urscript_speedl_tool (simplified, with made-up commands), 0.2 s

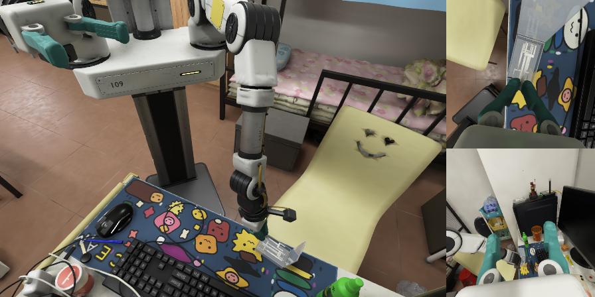R -152 100 266, 88 7 -46, -46 -4 -89, 72. L 115 596 253, 28 94 -20, -58 0 -81, 3. Camera 655, 1 72 69, 100 -2 0

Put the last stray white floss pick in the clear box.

right: speedl(in_tool([0.000, 0.001, -0.002, 0.00, 0.00, 0.00]), a=5)
right: rq_move(0)
left: speedl(in_tool([0.021, 0.006, 0.054, -0.01, -0.16, 0.00]), a=5)
left: rq_move(255)
